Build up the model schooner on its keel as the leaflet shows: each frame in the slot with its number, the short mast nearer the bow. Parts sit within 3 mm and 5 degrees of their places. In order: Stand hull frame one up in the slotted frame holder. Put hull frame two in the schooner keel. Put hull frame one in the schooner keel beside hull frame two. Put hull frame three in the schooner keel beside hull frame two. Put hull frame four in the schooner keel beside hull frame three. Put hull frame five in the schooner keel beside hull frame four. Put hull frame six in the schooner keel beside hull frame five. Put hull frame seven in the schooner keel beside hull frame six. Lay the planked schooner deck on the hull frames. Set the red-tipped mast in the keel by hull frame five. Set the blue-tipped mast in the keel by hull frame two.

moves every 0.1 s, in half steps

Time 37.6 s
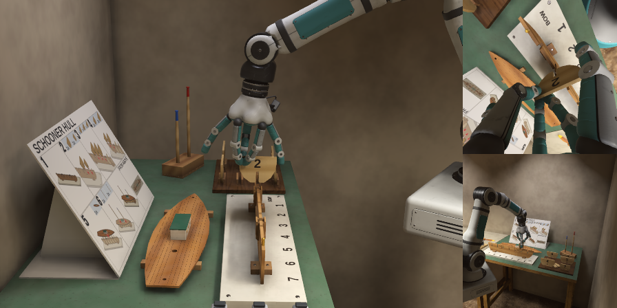C516 R508584542485599500499500400002t500491646i590471645m505507647r494507647l411471645e610481529

R504516502
R504524502
R504528502
R504526500
R503522499
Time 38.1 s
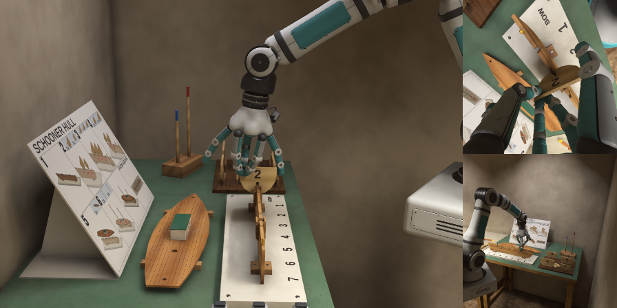C516 R508591542485599500499499400002t500491646i590471645m505507647r494507647l411471645e608482530

R503526499
R502530501
R504532502
R504528500
R504518500
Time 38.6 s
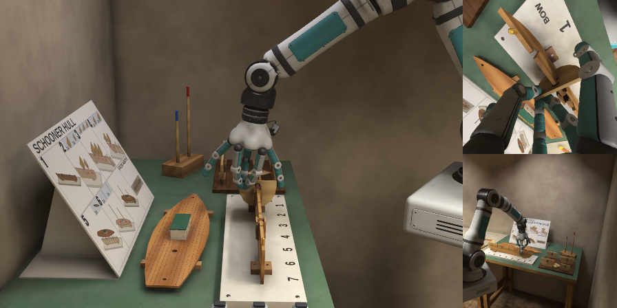C516 R508599542485599500499499400002t500491646i590471645m505507647r494507647l411471645e604484530

hold
hold
Rt499518488m487484486r510490491
Rt499514491m490488490r508492494
Rt500505497m496496497r503497498
Rt500499500m500501500r499500500
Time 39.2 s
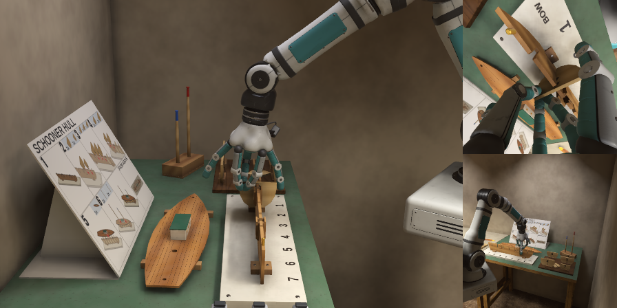C516 R508600542485599500499499400003t500490646i590471645m506507647r494508648l411471645e604484530

hold
Rt500499500m500500499r500500499
Rm500500499r500501499
Rt500498499m502502499r499502499
Rt500493500i508497496m504506500r496506500l492497496
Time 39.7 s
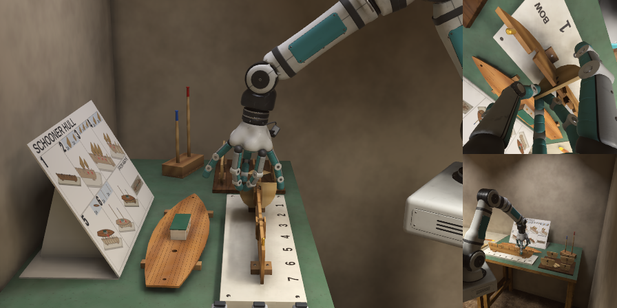C516 R508600542485599500499499400008t500488646i590471645m507509647r492509647l411471645e604484530

Rt500492500i515495491r497505500l487496492
Rt500496501i518494488m504506501r498504500l482494488
Rm504505501l485495489
R503496499t500502500i510497492l489497492
R501490498t500501500i506498495m505504502l493498495
